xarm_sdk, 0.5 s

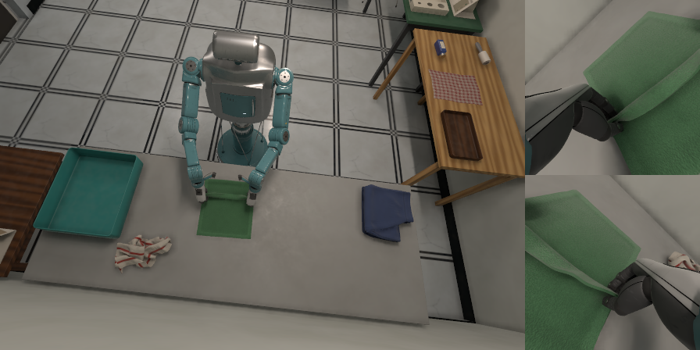R 651 -124 829, -26 7 -96, 96 4 -26, 0, tips 16 40 123, 21 56 125, 5 55 124. L 642 128 828, -28 -7 -96, -96 -2 28, 3, tips 16 -37 124, 21 -55 125, 4 -56 125. Base. Camera 1060 156 2195, -39 2 -92, -9 99 6
right.set_servo_cartesian([651.0, -123.6, 829.4, -164.8, -4.2, 91.0])
right.set_gripper_position(3)
right.move_thumb(15.9, 40.0, 123.0)
right.move_index(21.3, 55.7, 124.9)
right.move_middle(4.5, 55.2, 124.2)
left.set_servo_cartesian([642.2, 127.7, 828.0, 163.9, -3.4, -87.7])
left.set_gripper_position(27)
left.move_thumb(15.9, -37.4, 123.9)
left.move_index(20.7, -55.4, 124.7)
left.move_middle(4.5, -55.5, 124.7)
base.move(0.0, 0.0, 0.0)

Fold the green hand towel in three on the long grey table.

right.set_servo_cartesian([659.0, -122.2, 826.5, -169.4, -4.2, 91.4])
right.set_gripper_position(181)
right.move_thumb(14.9, 29.3, 124.1)
right.move_index(21.0, 63.8, 125.1)
right.move_middle(4.4, 64.9, 124.9)
left.set_servo_cartesian([649.4, 127.2, 825.8, 168.8, -3.6, -88.0])
left.set_gripper_position(159)
left.move_thumb(14.8, -31.6, 124.7)
left.move_index(20.8, -62.3, 125.4)
left.move_middle(4.4, -62.6, 125.5)
base.move(-0.1, 0.0, 0.0)
